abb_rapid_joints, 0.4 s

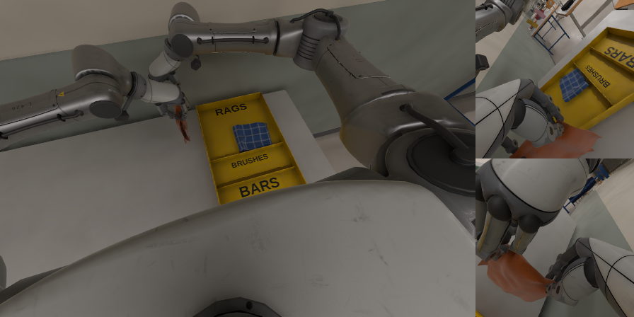R joints 75 35 -68 99 84 -54 -20, 642 67 1034, 17 1 -98, -6 100 0, 0, tips 17 42 133, 26 59 135, 6 58 134, -11 47 60. L joints 63 57 -64 131 72 -55 -3, 529 59 1034, 17 1 -99, -5 100 0, 0, tips 17 -44 133, 25 -60 135, 7 -59 134, -11 -47 60. Torso joints 785. Base. Camera 116 -18 1462, 41 -14 -90, -31 -95 0
T_ROB_R: MoveAbsJ [75.4,34.8,-68.0,98.6,84.3,-54.2,-20.2], vmax, fine, tool0;
T_ROB_R: g_MoveTo 0.1;
T_ROB_R: Set_thumb [17.2,42.2,133.3];
T_ROB_R: Set_index [25.7,59.0,135.2];
T_ROB_R: Set_middle [6.1,58.0,134.1];
T_ROB_R: Set_ring [-10.7,47.1,60.0];
T_ROB_L: MoveAbsJ [63.1,56.6,-64.3,130.8,71.9,-54.8,-2.7], vmax, fine, tool0;
T_ROB_L: g_MoveTo 0.1;
T_ROB_L: Set_thumb [17.5,-43.6,133.0];
T_ROB_L: Set_index [25.4,-60.3,135.3];
T_ROB_L: Set_middle [6.6,-59.4,134.3];
T_ROB_L: Set_ring [-11.3,-46.9,60.4];
Set_torso [785.1];
Set_base [0.0,0.0,0.0];

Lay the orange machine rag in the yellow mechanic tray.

T_ROB_R: MoveAbsJ [73.3,39.2,-66.4,98.3,86.4,-54.0,-26.9], vmax, fine, tool0;
T_ROB_R: g_MoveTo 0.0;
T_ROB_R: Set_thumb [18.3,56.4,128.2];
T_ROB_R: Set_index [24.0,52.3,132.8];
T_ROB_R: Set_middle [5.8,51.9,131.2];
T_ROB_R: Set_ring [-10.7,47.2,59.9];
T_ROB_L: MoveAbsJ [65.0,48.9,-65.8,125.6,66.8,-56.1,-0.2], vmax, fine, tool0;
T_ROB_L: g_MoveTo 0.0;
T_ROB_L: Set_thumb [18.6,-56.1,127.7];
T_ROB_L: Set_index [23.9,-52.9,132.7];
T_ROB_L: Set_middle [6.2,-52.8,131.3];
T_ROB_L: Set_ring [-11.5,-46.1,60.2];
Set_base [-0.1,0.0,0.0];
